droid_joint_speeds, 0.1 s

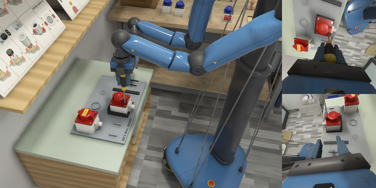R joints 46 -2 107 52 -108 93, 412 -315 163, 43 64 -64, 83 -55 0, 47. L joints -39 41 70 0 -111 91, 529 -143 231, 0 0 -100, -80 61 0, 30. Torso joints 845. Base. Camera 868 694 1025, -33 -64 -69, -89 46 -1

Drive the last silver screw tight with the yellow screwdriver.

[0.00, 0.00, 0.00, 0.00, 0.00, 0.00, 0.49, 0.00, 0.03, -0.04, 0.01, 0.01, 2.07, 1.00, 0.000, 0.000, 0.000, 0.00]
